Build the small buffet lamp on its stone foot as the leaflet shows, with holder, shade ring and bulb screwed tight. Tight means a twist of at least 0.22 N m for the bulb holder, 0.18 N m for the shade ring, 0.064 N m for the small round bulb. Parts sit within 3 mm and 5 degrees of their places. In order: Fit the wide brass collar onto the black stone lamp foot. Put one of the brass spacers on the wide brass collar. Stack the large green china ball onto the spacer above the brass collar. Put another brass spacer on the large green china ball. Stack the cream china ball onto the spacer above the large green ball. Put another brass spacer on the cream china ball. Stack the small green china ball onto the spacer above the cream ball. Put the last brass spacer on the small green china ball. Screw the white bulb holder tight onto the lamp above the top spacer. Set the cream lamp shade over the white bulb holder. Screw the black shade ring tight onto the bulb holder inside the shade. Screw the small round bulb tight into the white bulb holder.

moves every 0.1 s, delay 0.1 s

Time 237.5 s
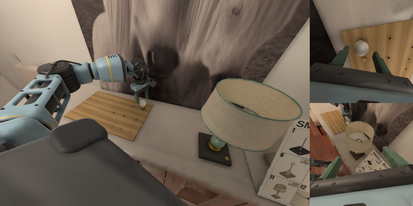C541 R601511259459556573571469563110e628548182 L478607378500600500433500426064e413544336 E535541

L500516500
L500511500
L500506500
hold
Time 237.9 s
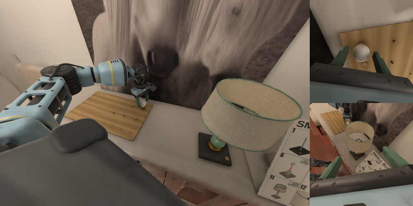C541 R601510259459556573571469563110e628547182 L478613378500600500433500426064e414547336 E535541

hold
L500500500500500500477
hold
hold
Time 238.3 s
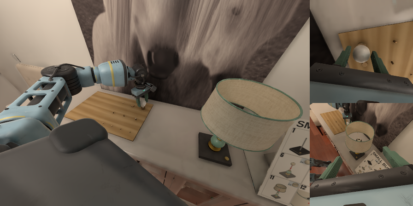C541 R601511259459556573571469563110e628547182 L478613378500600500433500426047e414547336 E535541

hold
hold
L500500500500500500497
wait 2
L500487500
L501473499500499500500
L505460495499495499500
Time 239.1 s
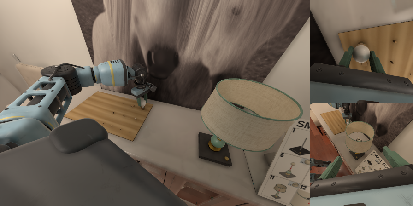C541 R601511259459556573571470563110e628547182 L478611378500600500433500426043e413546336 E535541

L511454489498490497500
L520454481498484495500e502483500
L528458475497478494500e504483500
L531461472496475493500
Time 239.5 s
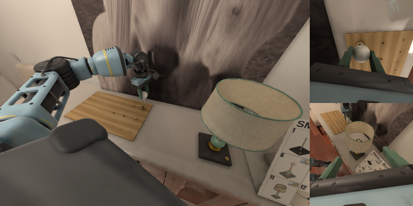C541 R601510259459556573571469563110e628547182 L483593373505600499445502417043e413540336 E535541

L532462472496474493500
L532463472495473493500
L533462472495473492500
L532462473496474492500
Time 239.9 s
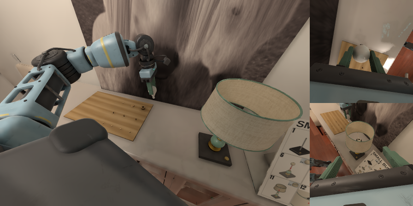C541 R601511259459556573571470563110e628548182 L497576361516599497481500402043e417534336 E535541

L532462473496473492500e513481500
L532462473496473492500e514478499
L532462472496473492500
L531462473496474493500
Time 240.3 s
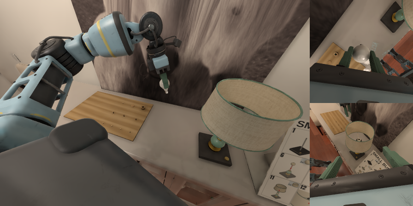C541 R601510259459556573571469563110e628547182 L511559350528596501521495402043e422526336 E535541

L532461473496474493500
L532461474496473492500
L532463474496473492500
L534466472495474494500
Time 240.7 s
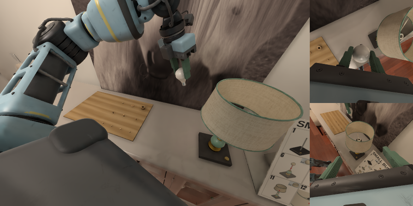C541 R601510259459556573571469563110e628547182 L525542338536593509556486418043e432516335 E535541

L536471471494476496500e536469486
L540480470494480498500
L543490469494483501500
L542506470493487506500
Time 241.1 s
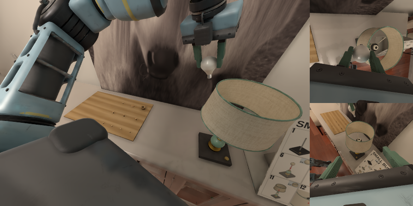C541 R601511259459556573571469563110e628548182 L541530326538591515580477444043e448504330 E535541

L541516471492491510500
L534530476492495514500
L527539480493497515500
L521539484494499514500
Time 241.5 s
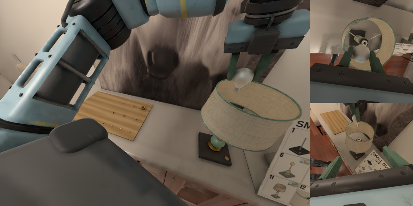C541 R601511259460556573571469563110e628548182 L558536314522597509590484459043e472502322 E535541

L517534487494500513500
L512525490496500510500
L508517493498500506500
L504507497499500502500
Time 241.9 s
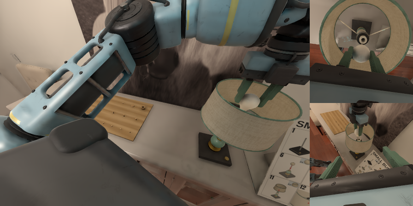C541 R601511259460556573571469563110e628548182 L566551307502600501592498461043e489509316 E535541

hold
hold
hold
L502501506
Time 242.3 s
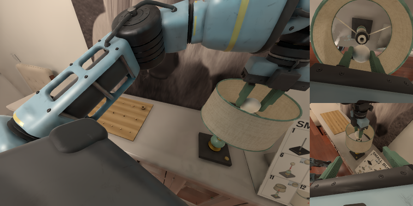C541 R601511259459556573571469563110e629548182 L567553307500600500592500461043e491510315 E535541

L504502512
L503505511
L502506506
L501503503
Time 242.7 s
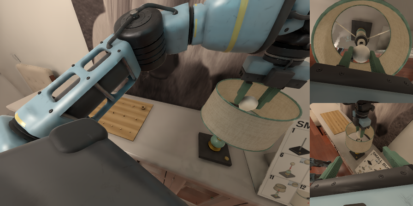C541 R601511259459556573571469563110e628548182 L568554310500600500592500461043e492511315 E535541

hold
L500500500
hold
hold
L500502500
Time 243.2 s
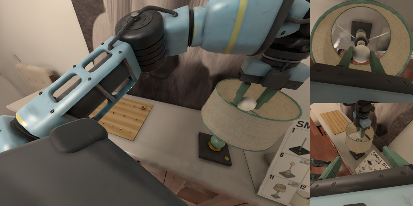C541 R601511259459556573571469563110e628548182 L568555311500600500592500461043e492512315 E535541

L500504499
L500505499
L500505499
L500505500
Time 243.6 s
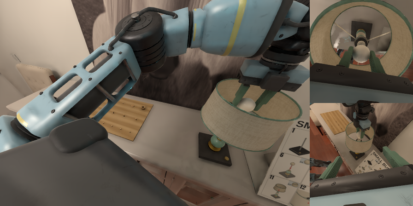C541 R601511259459556573571469563110e628548182 L568556311500600500592500461043e492512316 E535541

L500505500
L500504500
L500504500
L500504500
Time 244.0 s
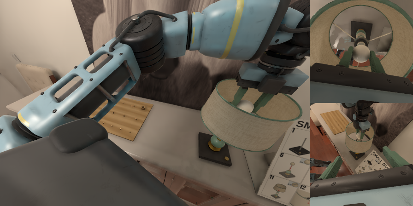C541 R601511259459556573571469563110e628548182 L568558311501600500592500461043e491513316 E535541

L500505500
L500500500
hold
hold
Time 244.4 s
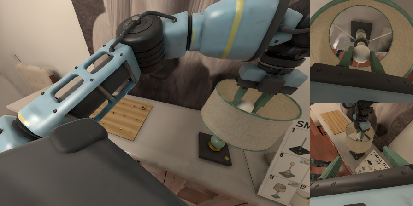C541 R601511259459556573571470563110e628548182 L568559311501600500592500461043e492513317 E535541

hold
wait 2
L500499500500522501500
L500500500500543501500
L500500500500551501500
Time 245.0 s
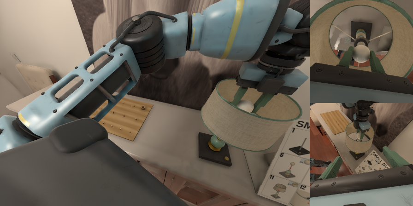C541 R601511259459556573571469563110e628548182 L568559311500600500586500450043e492514317 E535541

L499500500501551500500
L499500500501552500500
L499500500501552500500
L499500500500551501500
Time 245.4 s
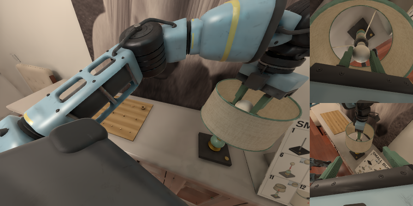C541 R601511259459556573571469563110e628548182 L568559310500600500527500404043e492517318 E535541

L499500501500552501500
L499500501501552500500
L499500501501552500500
L499500501501551501500
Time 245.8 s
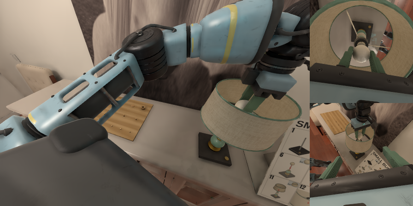C541 R601511259459556573571469563110e628548182 L568559310500600500452500413043e493519318 E535541

L500500501501551501500
L500500502500552500500
L500500502500551500500
L500500502501551500500
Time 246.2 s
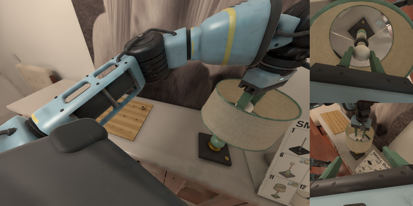C541 R601511259459556573571469563110e628548182 L568559310500600500404500471043e494522319 E535541

L500500501501551500500
L500500501501552500500
L501500502501552500500e500497499
L501500502501552501500e498490497
